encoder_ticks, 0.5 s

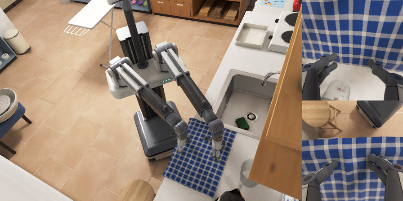R joints -20 88 229 1 -88 -116, 658 60 928, 0 1 -100, -73 68 1, 70, tips 0 -44 146, 12 43 147, -12 43 147. L joints 5 90 267 0 -76 -49, 796 235 960, 24 2 -97, -69 70 -16, 70, tips 0 44 146, 12 -43 147, -12 -43 146. Torso joints 689. Camera 1329 -107 2336, -62 4 -78, 28 94 -17
1815,3047,229,2055,1050,723,70,0,-44,146,12,43,147,-12,43,147,2104,3072,267,2049,1186,1486,70,0,44,146,12,-43,147,-12,-43,146,689

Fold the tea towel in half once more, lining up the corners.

1820,3044,217,2052,1052,718,69,0,-44,145,12,43,146,-12,42,147,2104,3072,268,2049,1186,1486,70,0,44,145,12,-43,147,-12,-43,146,688
